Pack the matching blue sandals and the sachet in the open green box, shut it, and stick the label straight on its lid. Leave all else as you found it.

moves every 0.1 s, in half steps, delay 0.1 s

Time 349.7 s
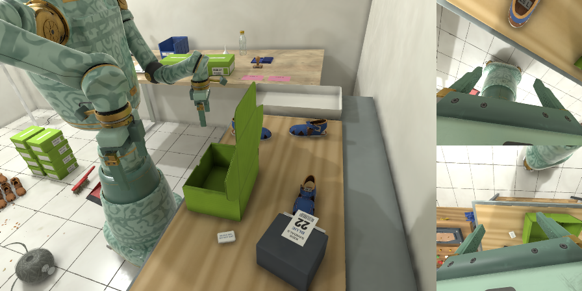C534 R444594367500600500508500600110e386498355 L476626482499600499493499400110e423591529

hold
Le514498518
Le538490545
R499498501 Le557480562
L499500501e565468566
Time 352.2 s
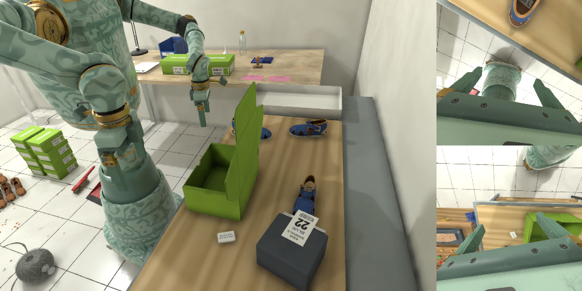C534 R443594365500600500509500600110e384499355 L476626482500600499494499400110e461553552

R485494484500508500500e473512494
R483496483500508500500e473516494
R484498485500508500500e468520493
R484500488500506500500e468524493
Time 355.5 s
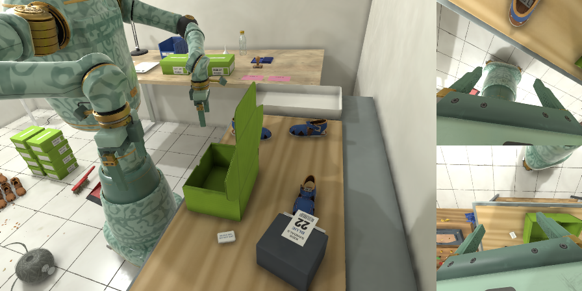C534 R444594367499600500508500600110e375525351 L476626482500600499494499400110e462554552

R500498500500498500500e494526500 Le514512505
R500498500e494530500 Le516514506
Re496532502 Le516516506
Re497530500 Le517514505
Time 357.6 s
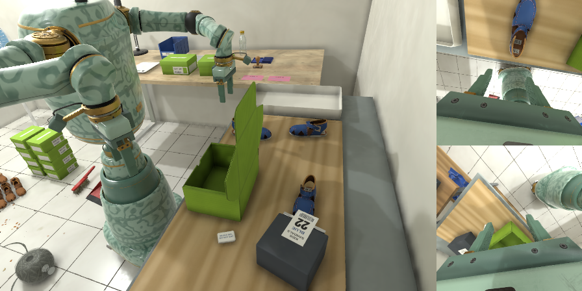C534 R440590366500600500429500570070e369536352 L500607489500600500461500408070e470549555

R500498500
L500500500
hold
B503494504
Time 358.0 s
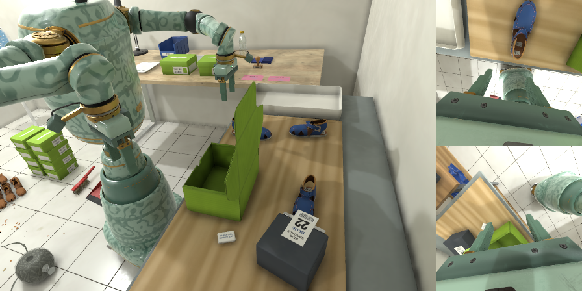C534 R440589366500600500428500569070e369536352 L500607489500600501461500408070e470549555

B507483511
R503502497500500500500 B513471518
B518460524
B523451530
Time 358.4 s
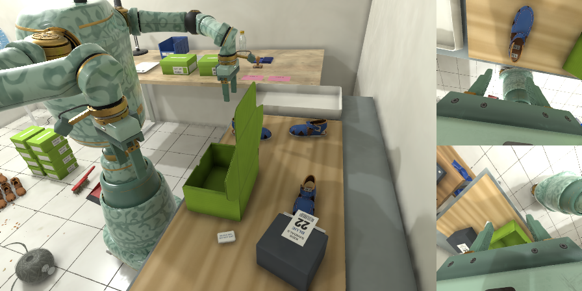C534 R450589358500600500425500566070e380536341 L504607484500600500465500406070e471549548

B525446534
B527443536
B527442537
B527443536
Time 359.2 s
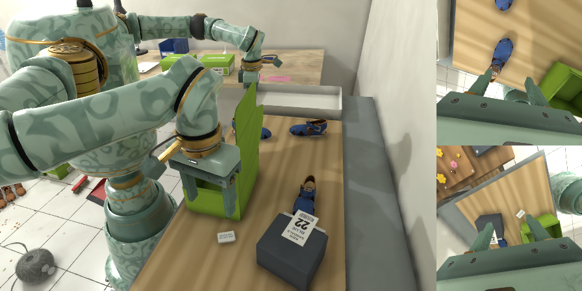C534 R494590331500600500414500551070e428536301 L523607465500600501484501401070e478549522

B505488507
hold
hold
hold
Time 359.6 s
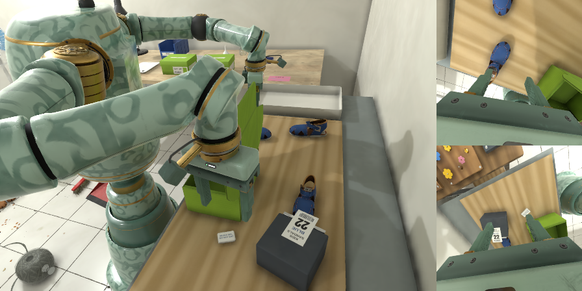C534 R497589330500600500413500549070e431536299 L524607464500600501485501401070e479549521

hold
R526512515
R552522535
R571532553
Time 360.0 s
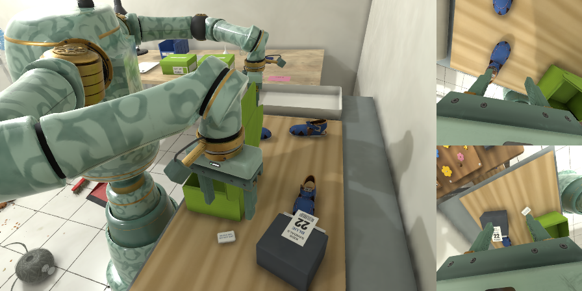C534 R502592334500600500413500550070e438537299 L524606464500600501485501401070e479549521

R581538562
R583542566
R579544570
R574546576
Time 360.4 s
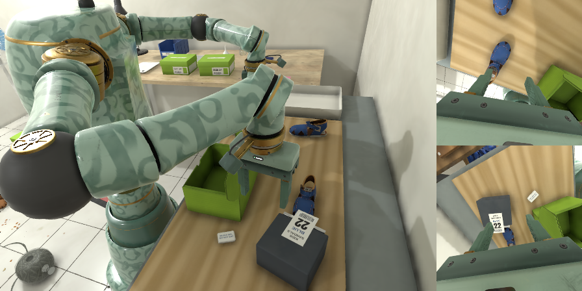C534 R517600345500600500413500549070e454542304 L524607464500600501485501401070e479549521

R570548581
R567548581501498499500e583530560
R566548583
R566548583
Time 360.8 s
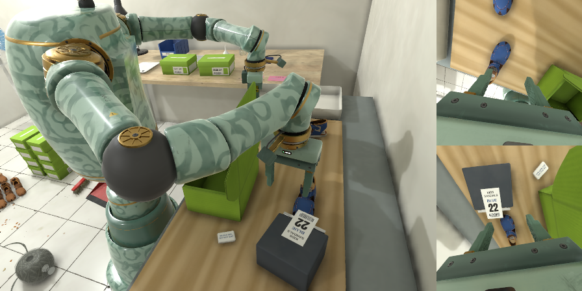C534 R534611364499600500413499549070e478551319 L524607464500600501485501401070e479549521

R564550581
R559552572
R549550557
R529536534
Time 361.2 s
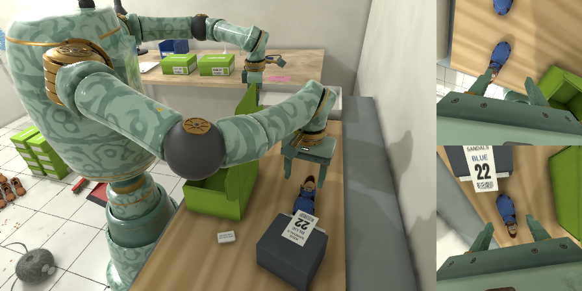C534 R547622379499600500413499549070e490558334 L524607464500600501485501401070e479549521

R511518512
R501506501
hold
hold
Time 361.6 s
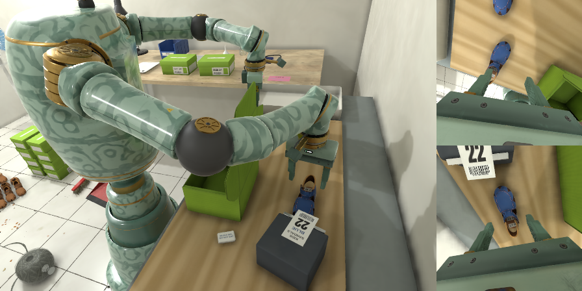C534 R548625381500600500413500549070e491560337 L524607464500600501485501401070e479549521

hold
R503520500500492500500
R506542500500486500500
R507552501500490500500
R504550501500494500500
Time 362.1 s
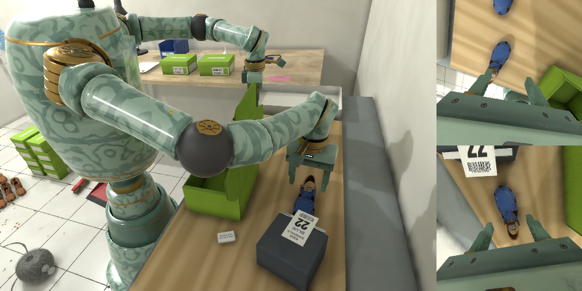C534 R549631381500600500410500543070e491564339 L524607464500600501485501401070e479549521

R503550500
R500548500
R500532500
R499516501
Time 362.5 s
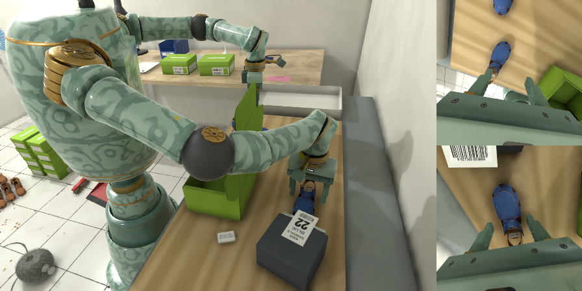C534 R550641381499600500409499542070e491568342 L524607464500600501485501401070e479549521

R499506499
R499502499
hold
R500498500499500499460
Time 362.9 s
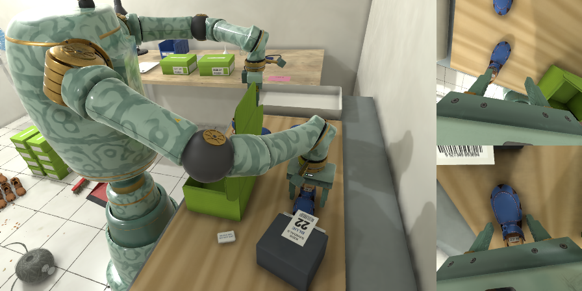C534 R550643381500600500409499542070e491569342 L524607464500600501485501401070e479549521

R499498501499500499460
R497498500500500500460
R499498499500500500490
R499498499500500500490
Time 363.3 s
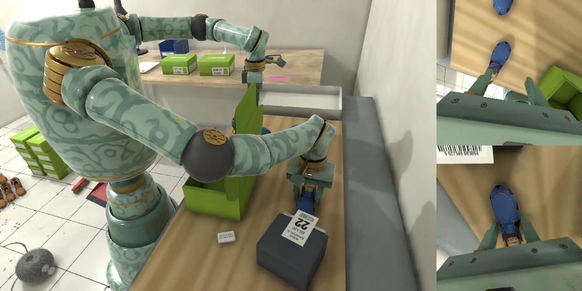C534 R549643381500600500409500542044e491569342 L524607464500600501485500401070e479549521

R500498500500500500490
R500498500500500500490
R500498500500500500490
hold
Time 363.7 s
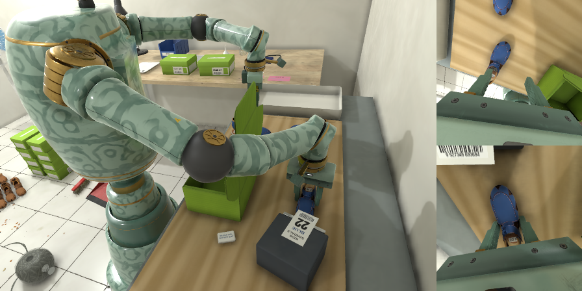C534 R550643381500600500409500542042e491569342 L524607464500600501485500401070e479549521

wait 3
R497468500
R497434500
R497404503
R493386505
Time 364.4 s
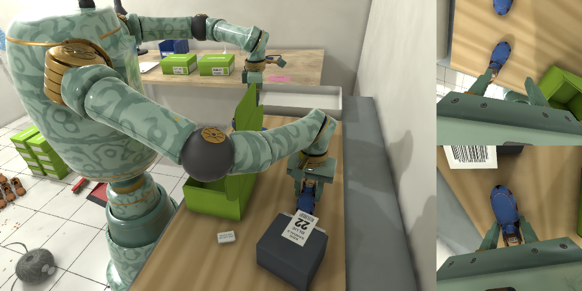C534 R549634381500600500409500542042e491563339 L524607464500600501485500401070e479549521

R491376508
R486376509
R482376511500500500500e505434486
R478376515499498499500
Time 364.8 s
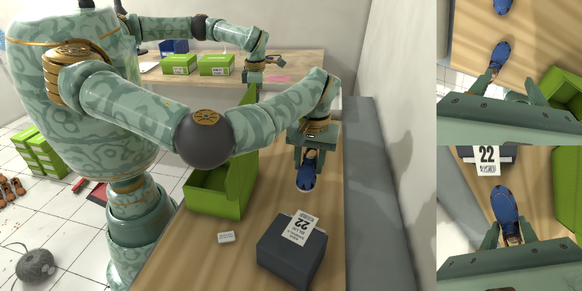C534 R547609382501600500409501542042e492551335 L524607464500600501485500401070e479549521

R473378519499498499500
R469382523500498497500
R462384525500498497500
R455386530498498496500
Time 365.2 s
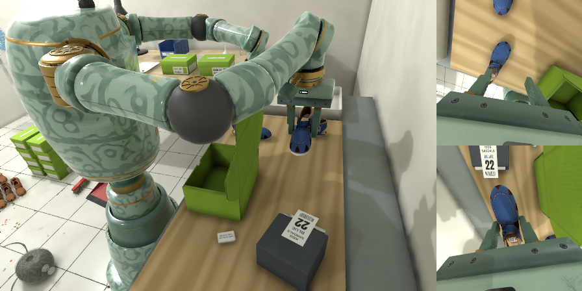C534 R542584387503600499409503541042e492537333 L524607464500600501485500401070e479549521

R445394534498498496500
R436402542498498496500
R425414548497498495500
R415430553497496495500
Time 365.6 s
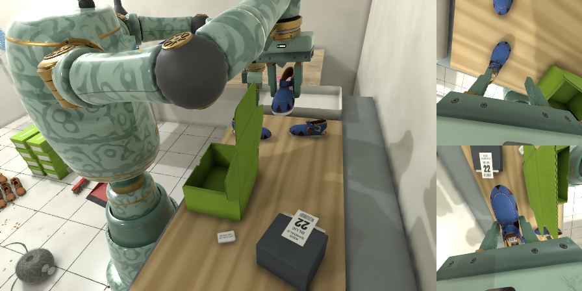C534 R530562394508600498408508539042e491523335 L524607464500600501485501401070e479549521

R404454557497496495500
R397482556497496495500
R403524545497496492500
R417564530497496492500
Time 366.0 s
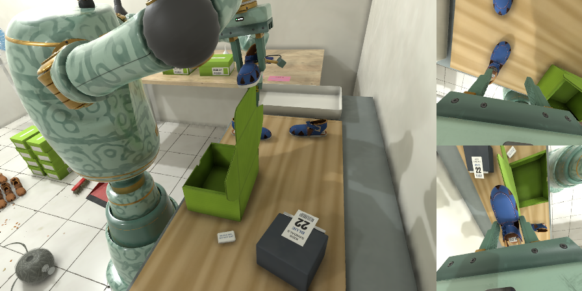C534 R511555406514599495408514536042e490514338 L524607464500600501485500401070e479549521

R440596511497496495500
R459612495498496496500e521566497
R474618487498498496500e516582491
R483618483498498496500
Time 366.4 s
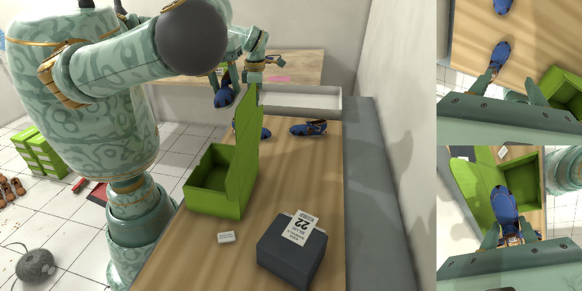C534 R500576407519598493408520533042e493526338 L524607464500600501485500401070e479549521

R489618479
R493616475500498497500
R494610476
R496596478
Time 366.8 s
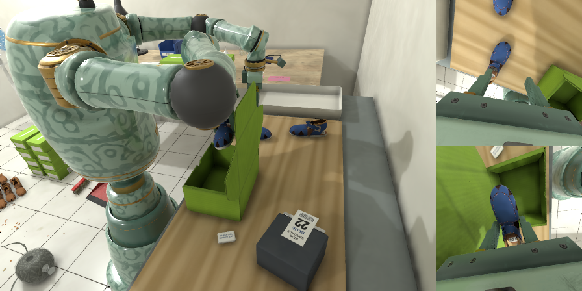C534 R498598403520598493408522532042e493540335 L524607464500600500485500401070e479549521

R498562485
R498526493
R499506499
hold
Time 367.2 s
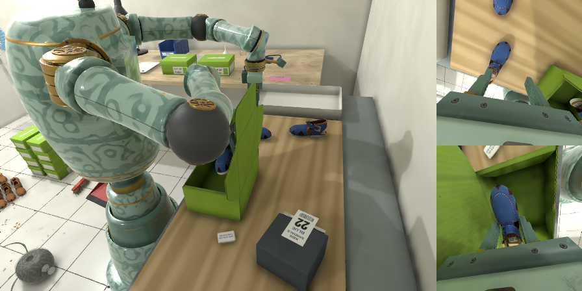C534 R497613400521598493408522532042e490550332 L524607464500600501485500401070e479549521

hold
hold
R503530500
R507562498
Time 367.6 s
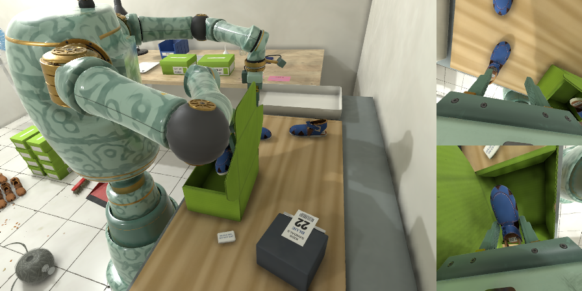C534 R497615400521598493408522532042e490552332 L524607464500600501485500401070e479549521

R510580495
R511582497
R508572497
R505558497
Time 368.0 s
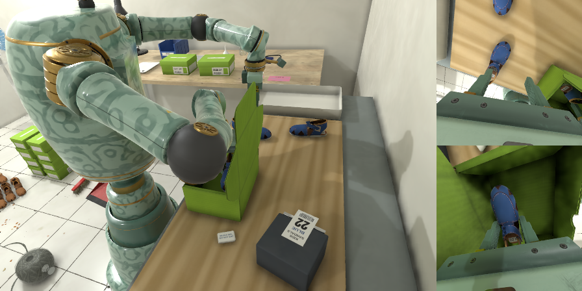C534 R500632399521598493408522532042e488562333 L524607464500600501485501401070e479549521

R504546498
R504540498
R501524499
hold
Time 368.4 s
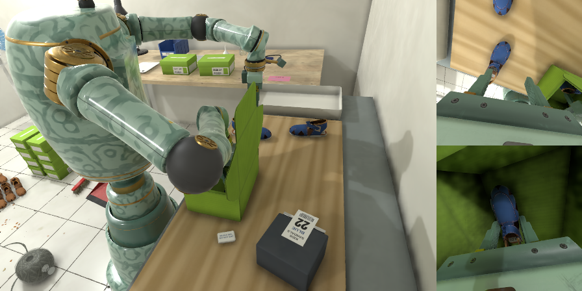C534 R500640399521598493408522532042e486566333 L524607464500600501485501401070e479549521

hold
hold
R500498500499500499512 L504498520500482500500
R499494501 L509498538500462500500
R492466503 L511498550499446499500
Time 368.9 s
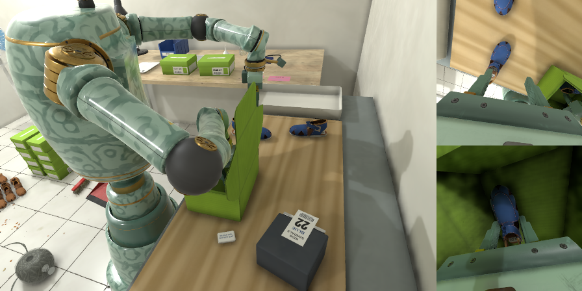C534 R501640399521597493408523532054e486566333 L525606466500600501494501400070e478548523

R485434505 L512500553499440499500
R482406511 L511498548500448500500
R483392517 L509498541500464500500
R486384522501502501500 L504500525501480499500
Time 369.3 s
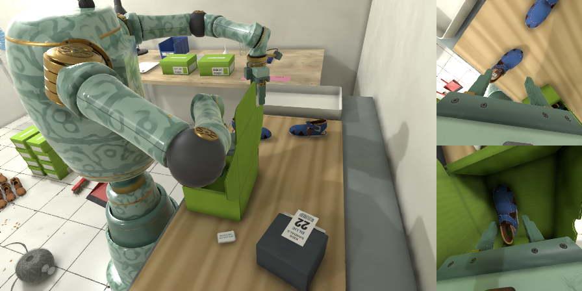C534 R498625401522597493408523532054e490557334 L528606477500600500532500405070e476546529

R492380527 L500500508
R496378529503504500500 L499498499500500500500
R499378526504508498500
R500376518506510500500
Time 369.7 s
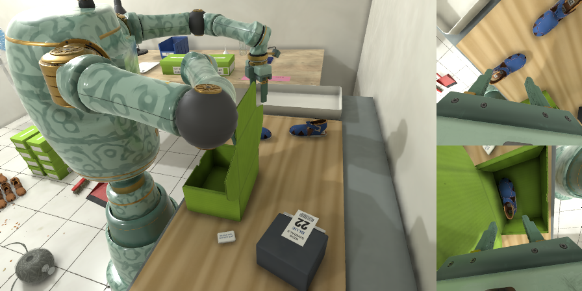C534 R496600406522597494409523535054e495539338 L528606479500600500537500407070e476546529

R503376508508512500500
R506378487511514499500
R508386464511516499497e455444449
R508402434513518498500
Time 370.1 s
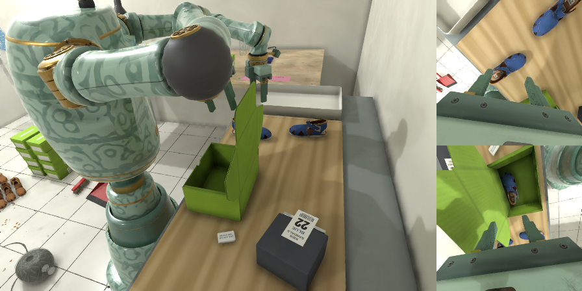C534 R497574406523597499413521544054e489523332 L528606479500600500537500407070e476546529

R506424412514518499497
R502448392514518499500
R500470382514518499500
R496490378511518499500
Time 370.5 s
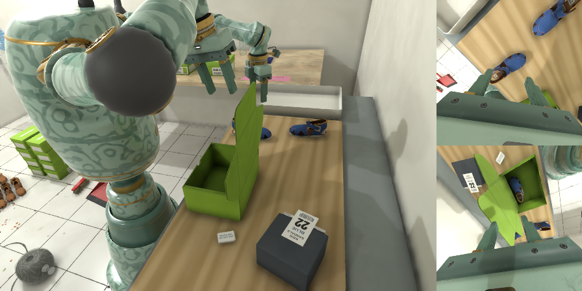C534 R498560387524597506419517557050e468526312 L528606479500600500537500407070e476546529

R491506377511518499497
R486524380511518499500
R481538384510516501500
R474552391510516501500
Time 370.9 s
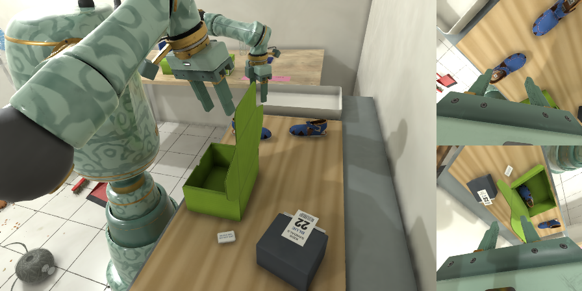C534 R496563362526596512427511568047e439539299 L528606479500600500537500407070e476546529

R467564398510516501500e361564494 Le500502500
R462574407510514501500e370566510
R460580416510512501497e385568524
R456586423507512501500e394568534
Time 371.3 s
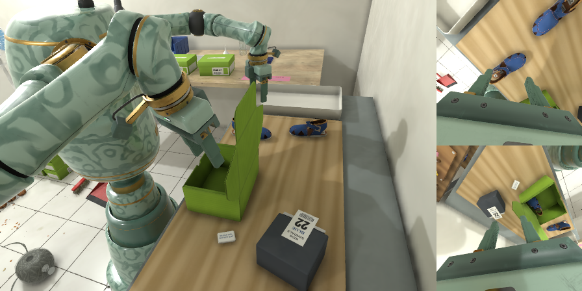C534 R489577341527595518434504575047e411553301 L528606479500600500537500407070e476546529

R455588428504510501500e406570542
R452592433504508501500e418568550
R454592438504506501500e432564552
R460578448e447544544
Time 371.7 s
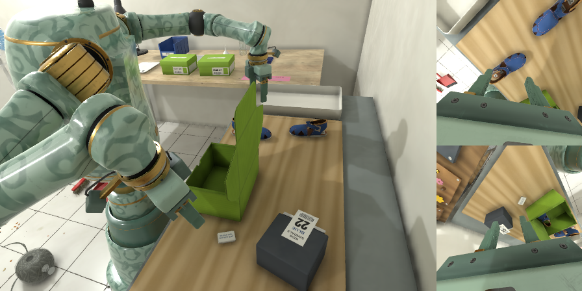C534 R479596326527594521439500579044e393568312 L528606479500600500537500407070e476546529

R469562459e461518529
R482534478e477502514
hold
R499498499
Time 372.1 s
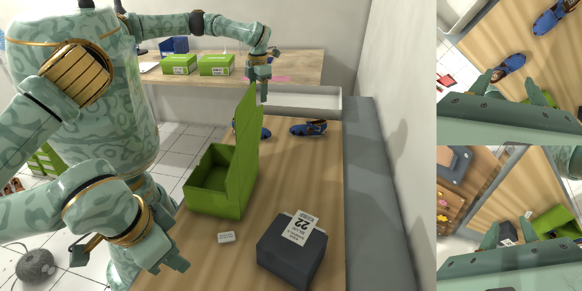C534 R474607319527594521440499580044e388570316 L528606479500600500537500407070e476546529

hold
hold
hold
R500500500 B500501497
B501505486
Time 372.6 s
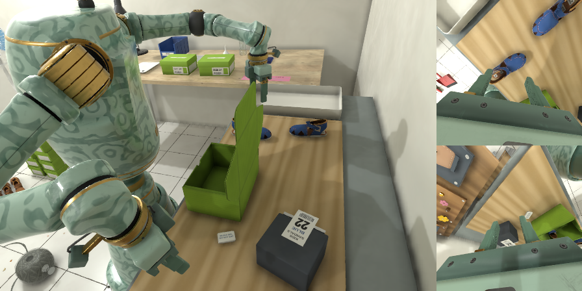C534 R474607319527594521440500580044e388570316 L528606479500600500537500407070e476546529

B503511472
B505517457
B506521445
L500500503 B507524435
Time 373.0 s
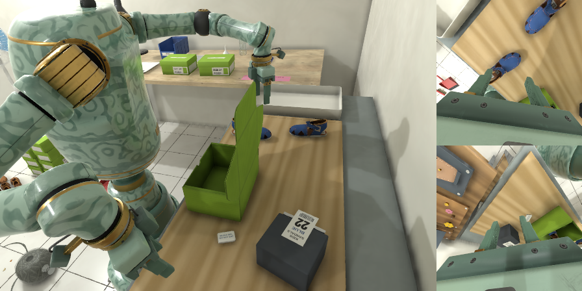C534 R463607318529594518448500585044e375570325 L533606472500600500528500404070e487546526

B509526429
B509528426
B509528426
B508526430
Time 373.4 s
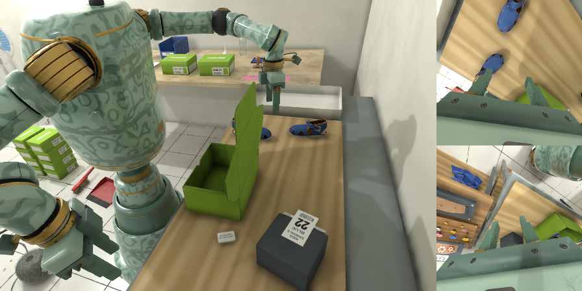C534 R440607319532594512467500594044e354570345 L540607455500600500507500400070e507546518

B507523437
B506520447
B505515460
B503510474
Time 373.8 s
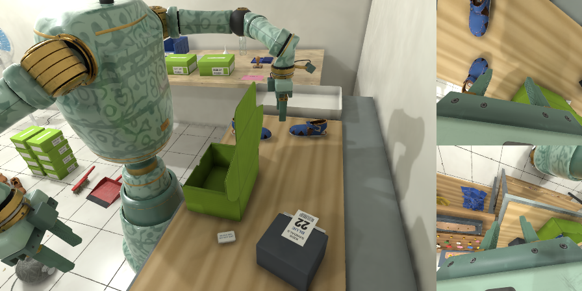C534 R420607324534594506484500599044e342570362 L543606440500600500490500401070e521546508

hold
hold
hold
hold
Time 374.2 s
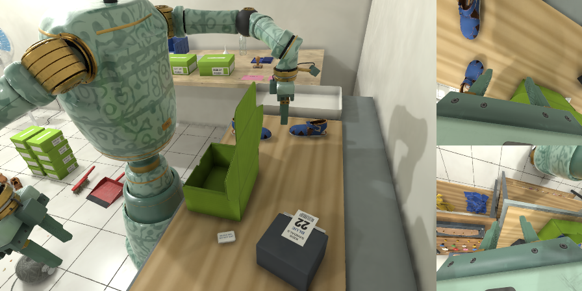C534 R417607325534594505487500599044e341570364 L543606437500600500487500401070e522546507

hold
L517508520
L536518540
L554526559
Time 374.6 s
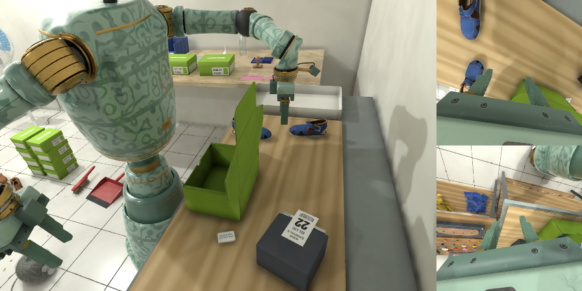C534 R417607325534594505487500599044e341570364 L545608440500600500487500401070e522548510

L565530568
L568532571
L569532572
L568532574
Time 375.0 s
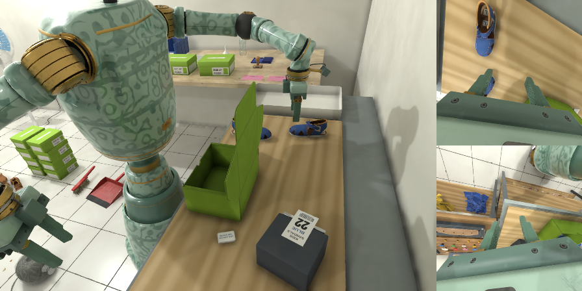C534 R417607325534594505487500599044e341570364 L559614454500600500487500401070e522552516

L567530573
L560532564
L551532554
L530524532501500499500
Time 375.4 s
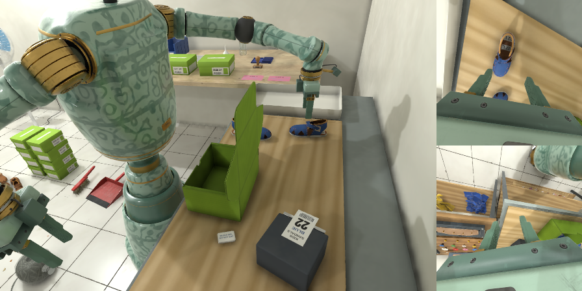C534 R417607325534594505487500599044e341570364 L573621468499600500487499401070e521556517

L512514511
L503506500
hold
hold
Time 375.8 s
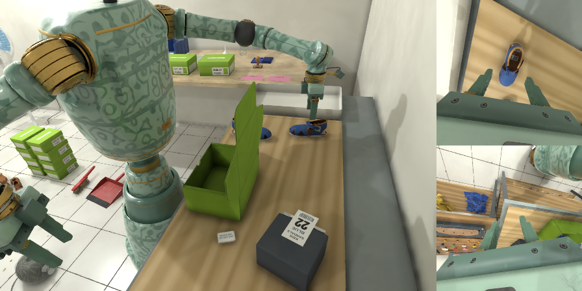C534 R417607325534594505487500599044e341570364 L576624471500600500487500401070e521557516

hold
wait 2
L499496499
hold
hold
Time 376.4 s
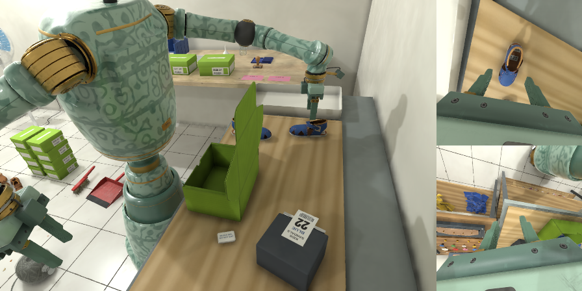C534 R417607325534594505487500599044e341570364 L576624471500600500487500401070e521557517

hold
L500520500500506500500
L500542497500510500500
L498552496500508500500
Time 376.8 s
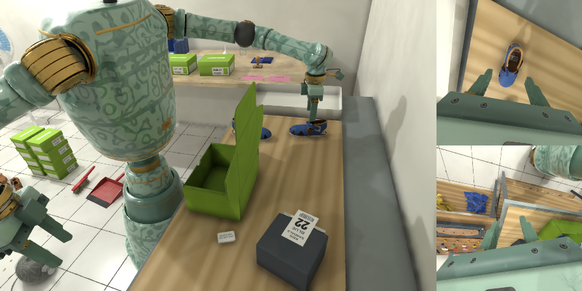C534 R417607325534594505487500599044e341570364 L576628470500600500483500401070e520559515

L500550497500504500500
L500548500500502500500
L500546500
L500532500
